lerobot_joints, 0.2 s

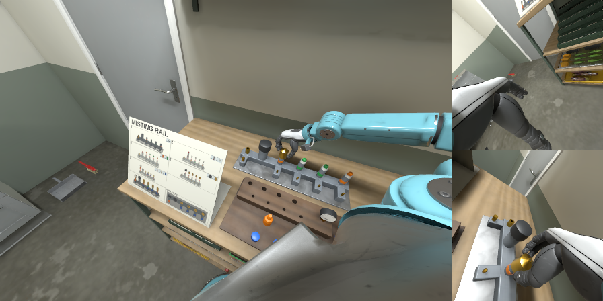R joints 76 99 -97 114 63 -32 30, 383 -484 970, -1 0 -100, 100 -1 -1, 39, tips 15 20 124, 24 74 126, 6 74 126. L joints -58 34 11 112 23 -15 13, 150 400 754, 0 0 -100, -100 0 0, 96, tips 15 12 123, 21 -106 124, 4 -106 125. Torso joints 380. Base. Head -30 46. Camera 115 -40 1438, 61 -35 -71, -50 -87 0
{"right_j1.pos": 75.9, "right_j2.pos": 98.7, "right_j3.pos": -96.7, "right_j4.pos": 113.6, "right_j5.pos": 63.2, "right_j6.pos": -32.2, "right_j7.pos": 29.9, "right_grip.pos": 41, "right_thumb_x.pos": 15.2, "right_thumb_y.pos": 20.0, "right_thumb_z.pos": 124.4, "right_index_x.pos": 23.6, "right_index_y.pos": 73.7, "right_index_z.pos": 125.6, "right_middle_x.pos": 6.2, "right_middle_y.pos": 74.2, "right_middle_z.pos": 125.8, "left_j1.pos": -58.1, "left_j2.pos": 34.1, "left_j3.pos": 11.1, "left_j4.pos": 111.6, "left_j5.pos": 23.0, "left_j6.pos": -14.8, "left_j7.pos": 13.0, "left_grip.pos": 100, "left_thumb_x.pos": 15.2, "left_thumb_y.pos": 12.0, "left_thumb_z.pos": 123.1, "left_index_x.pos": 21.2, "left_index_y.pos": -105.7, "left_index_z.pos": 124.2, "left_middle_x.pos": 4.1, "left_middle_y.pos": -106.2, "left_middle_z.pos": 125.3, "t1.pos": 380.0, "forward.pos": 0.0, "left.pos": 0.0, "turn_left.pos": 0.0, "pan.pos": -29.8, "tilt.pos": 45.5}

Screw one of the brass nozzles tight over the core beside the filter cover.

{"right_j1.pos": 73.9, "right_j2.pos": 97.9, "right_j3.pos": -94.4, "right_j4.pos": 107.4, "right_j5.pos": 89.5, "right_j6.pos": -29.2, "right_j7.pos": -6.6, "right_grip.pos": 41, "right_thumb_x.pos": 15.2, "right_thumb_y.pos": 20.1, "right_thumb_z.pos": 124.4, "right_index_x.pos": 23.9, "right_index_y.pos": 73.9, "right_index_z.pos": 125.6, "right_middle_x.pos": 6.2, "right_middle_y.pos": 73.9, "right_middle_z.pos": 125.7, "left_j1.pos": -58.1, "left_j2.pos": 34.1, "left_j3.pos": 11.1, "left_j4.pos": 111.6, "left_j5.pos": 22.9, "left_j6.pos": -14.9, "left_j7.pos": 13.0, "left_grip.pos": 100, "left_thumb_x.pos": 15.2, "left_thumb_y.pos": 12.0, "left_thumb_z.pos": 123.1, "left_index_x.pos": 21.2, "left_index_y.pos": -105.7, "left_index_z.pos": 124.2, "left_middle_x.pos": 4.1, "left_middle_y.pos": -106.2, "left_middle_z.pos": 125.3, "t1.pos": 380.0, "forward.pos": 0.0, "left.pos": 0.0, "turn_left.pos": 0.0, "pan.pos": -29.8, "tilt.pos": 45.5}
